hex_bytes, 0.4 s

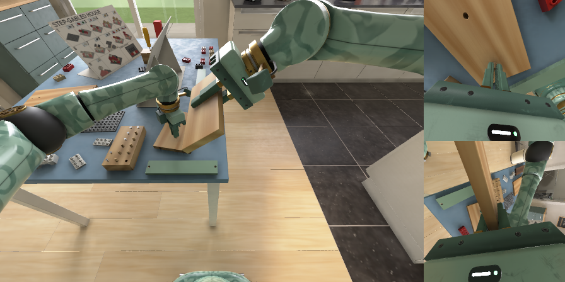R -24 214 279, -77 64 0, -64 -77 1, 15. L -139 439 407, -3 100 -2, 61 0 -79, 6. Base. Head 0 50. Camera 482, 0 77 64, 100 0 0

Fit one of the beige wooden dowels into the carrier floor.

800800800800800800FFF80580388B800800800FFA800800800800800
